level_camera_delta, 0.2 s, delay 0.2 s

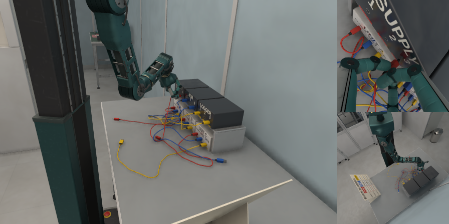R 73 455 1194, 55 82 17, 65 -29 -71, 16, tips 0 -13 137, -17 -10 116, -14 8 138. Base. Camera 596, 1 42 91, 100 -3 0

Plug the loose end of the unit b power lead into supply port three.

R512498502502500494502t500525477i500500500m531480463 B500500500
